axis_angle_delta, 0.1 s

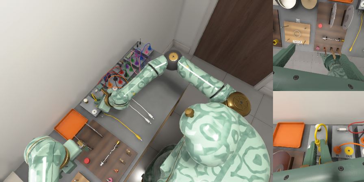R 614 83 124, 67 25 -70, 36 -93 1, 11. L 416 329 314, 0 0 -100, 0 -100 0, 110. Base. Camera 215 219 974, 30 -34 -89, -74 -67 0

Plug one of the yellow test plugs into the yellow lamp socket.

right position: 0.2 0.1 -2.6; rotation: 0.57 -0.81 0.12 0.2; gripper: 0.0
left position: 0.0 0.0 0.0
base: 0.0 0.0 0.0
